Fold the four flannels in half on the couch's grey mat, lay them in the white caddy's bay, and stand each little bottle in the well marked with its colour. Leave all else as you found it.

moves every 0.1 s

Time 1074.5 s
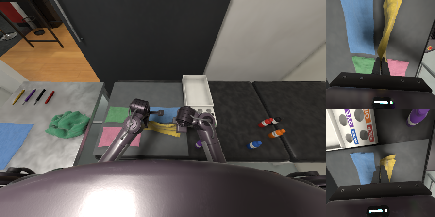C558 R524656319500596527493527404002e558623230 L476656323499599516491515402003e434622237

R493481512509503501500 L495481520503505501500e510501512
R493481512509504502500 L495481520503505501500e510500513
R494481512508504502500 L495482520503505501500
R494481512508503501500 L495482520503505501500
R493481512508503501500 L495481520503505501500
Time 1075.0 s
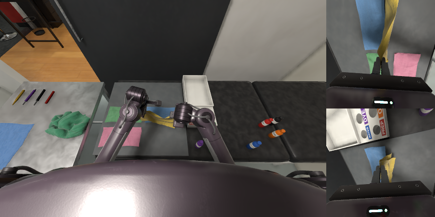C558 R520646326500591542486541410002e567622238 L473646335499598521481520404003e438622245

R493481512508504502500 L494481520503505501500
R490483512507505503500 L493483521503506501500
R486484512505506504500 L492484523502508502500
R481487513503507506500 L491486525501509503500
R476489514502509508500 L488489526500510503500
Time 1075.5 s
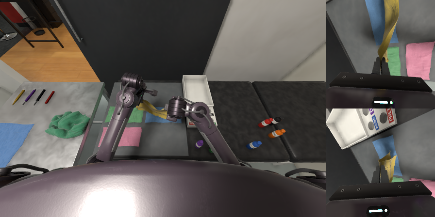C558 R512638334499587550472548417002e569621248 L469638348499597524467522408003e442621255

R475489513501510509500 L487490526499511503500
R475489513500509509500 L487489526500511503500
R475489513500509509500 L488489527500511504500
R475489512500510509500 L487489527500511504500
R475490513500510509500 L487489526500511504500
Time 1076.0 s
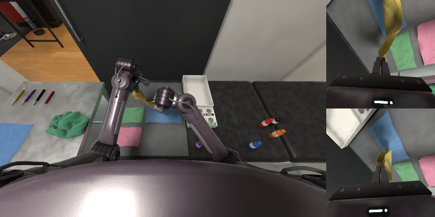C558 R499633340494586551451542423002e561619258 L462633362498597523448519417003e446616268

R475490513500510510500 L488489526500511504500
R475489513500509510500 L488489527500511503500
R475489513501509509500 L488489527500511503500
R476489513501510509500 L487489526500511504500
R476489513500510509500 L487489526500511504500
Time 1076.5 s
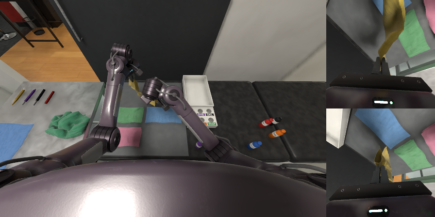C558 R484627349488584553429530436002e555615268 L455627379496597523428513431003e447608281

R475489513500510509500 L488489526500511504500
R476489513500510510500 L488489526500511504500
R476489513500509510500 L488489527500511504500
R476489513500509509500 L488488527500511503500
R476489513500510509500 L488488526500511503500
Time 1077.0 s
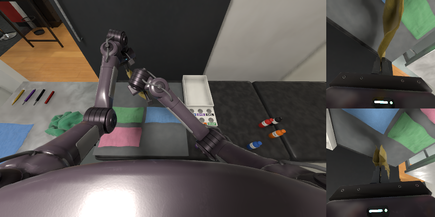C558 R469621357484582555414515451002e547609276 L448621395494597523415507448003e445595294

R476489513501510509500 L488489526500511504500
R477489512501509509500 L488489526500511504500
R478489512500509509500 L489489525500510504500
R482491510500507508500 L492490519500508503500
R488493506501505505500 L494493512500506502500
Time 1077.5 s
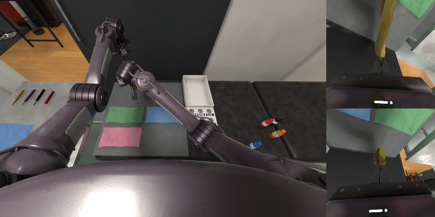C558 R458617364480579558406502466002e539602282 L442616408492597523406501465003e442576305

R495496502500503503500 L497496505
L500497500
R501499499
R501499499
hold
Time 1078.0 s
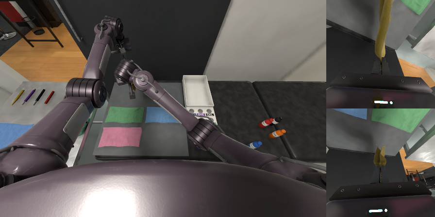C558 R456616365480579558406500467002e537601283 L441616410492597523406500466003e441572307

hold
L502499496500501500500
R502499499 L503498495
hold
hold
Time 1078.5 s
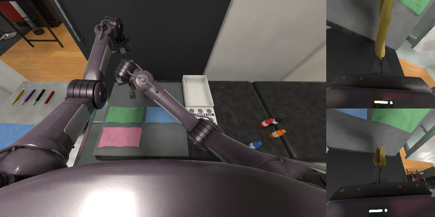C558 R457616365480579558406500467002e538601283 L441616409492597523406500467003e441573306

hold
hold
Re502495506
hold
R502499499e502492510
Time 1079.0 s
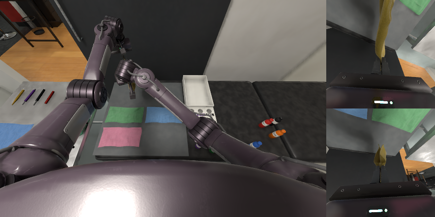C558 R456616365480579558406500467002e538600284 L441616409492597523406500467003e441573306

Re502489512
Re502489511
Re501489510
hold
R501499499500501500500
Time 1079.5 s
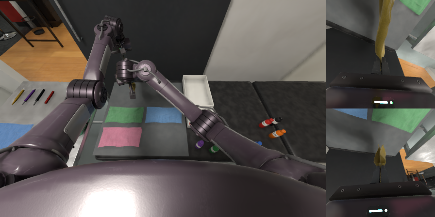C558 R457616365480579558405500467002e540596289 L441616409492597523406500467003e441573306

R501499499
hold
hold
hold
B500499498
B501497496
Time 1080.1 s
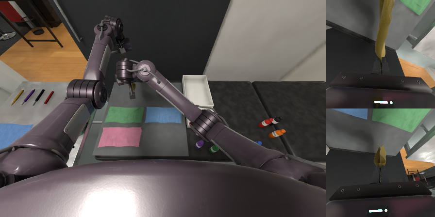C558 R457616365481579558405500468002e540596289 L441616409492597523406500467003e441573306

B501495494
B501493492
B501491490
B502491489
B502491489
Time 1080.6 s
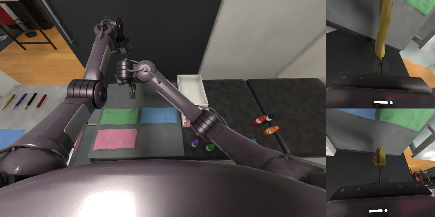C558 R457616365480579558405500468002e539596289 L441615409492597523406500467003e440573306

B502491489
B502491489
B501492490
B501493492
B501495494
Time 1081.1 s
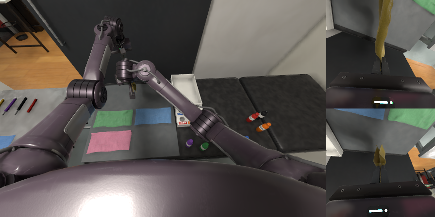C558 R457616365480579558405500468002e539596289 L441616409492597523406500467003e441573306

B501497496
hold
hold
B500501501
B498507509
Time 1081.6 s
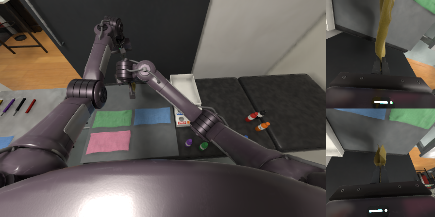C558 R456616365480579558405500468002e540596289 L441616409492597523406500467003e441573307

B497511514
hold
L497499496
hold
hold
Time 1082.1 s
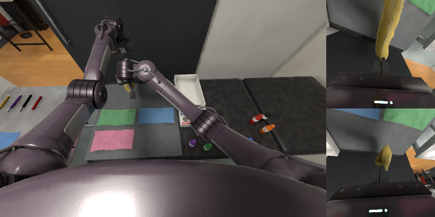C558 R457616365480579558405500468002e540596289 L442616409492597523406500467003e442573306

hold
hold
hold
hold
hold
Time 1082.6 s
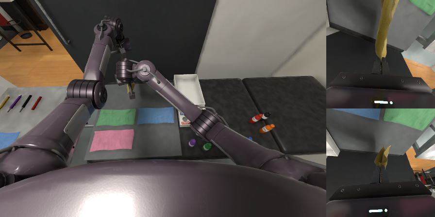C558 R457616365480579558405500468002e540596289 L441616409492597523406500467003e442573306

hold
hold
L500499497
hold
hold
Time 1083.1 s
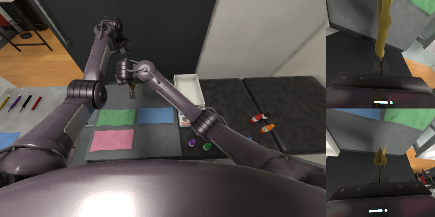C558 R457616365480579558405500468002e540596289 L441616409492597523406500467003e441573306

hold
hold
hold
hold
hold
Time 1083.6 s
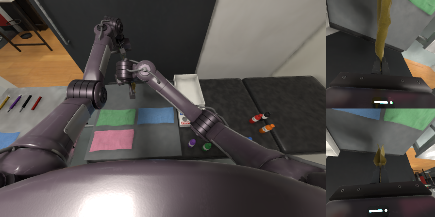C558 R457616365480579558405500468002e540596289 L441616409492597523406500467003e441573306

hold
hold
hold
B500498498
B498489489
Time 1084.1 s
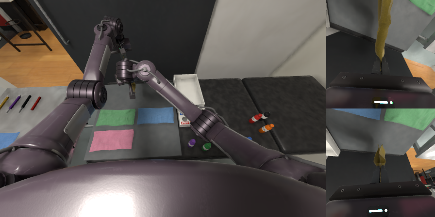C558 R457616365480579558405500468002e540596289 L441616409492597523406500467003e442573306

B495475474
B492465464
B492465464
B495476475
B499489487
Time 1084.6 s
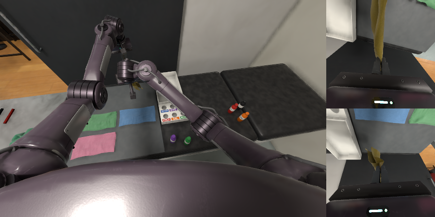C558 R455615365479579558405499468002e535596290 L440615409491597523406499467003e436573306

B504489485
B510478469
B514467454
B514462449
B512466457
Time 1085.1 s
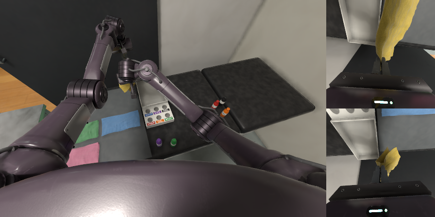C559 R458616365480579558405499468002e536596288 L442616409492597523406500467003e437572303

B507479474
hold
L485499493
hold
hold
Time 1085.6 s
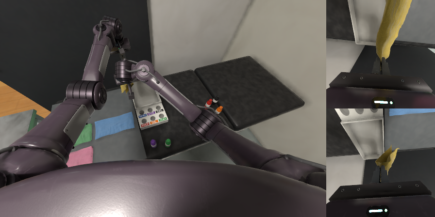C558 R457616365481579558405501468002e542595290 L441616409493597523406501467003e443574307

hold
hold
hold
hold
hold
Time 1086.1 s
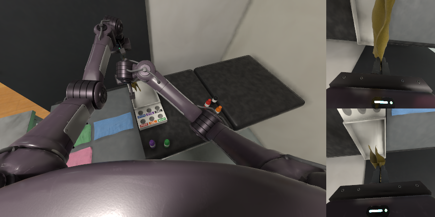C558 R456616365480579558405500468002e540596289 L441616409492597523406500467003e441573306

hold
hold
hold
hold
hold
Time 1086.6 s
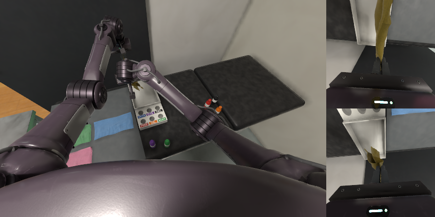C558 R457616365480579558405500468002e540596289 L441616409492597523406500467003e441573306

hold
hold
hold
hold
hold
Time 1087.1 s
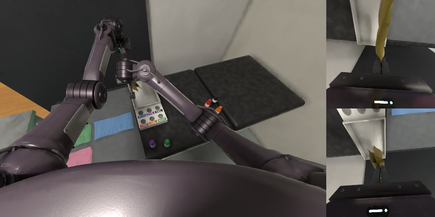C558 R457616365480579558405500468002e540596289 L441616409492597523406500467003e441573306

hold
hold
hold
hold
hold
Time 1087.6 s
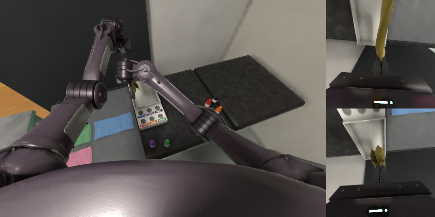C558 R457616365480579558405500468002e540596289 L441616409492597523406500467003e441573306

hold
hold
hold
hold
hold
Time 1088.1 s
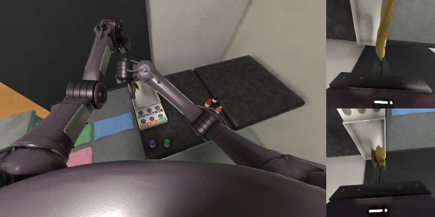C558 R457616365480579558405500468002e540596289 L441616409492597523406500467003e441573306

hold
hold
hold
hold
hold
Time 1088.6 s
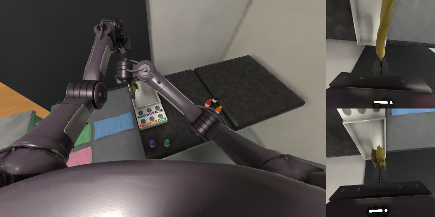C558 R457616365480579558405500468002e540596289 L441616409492597523406500467003e441573306

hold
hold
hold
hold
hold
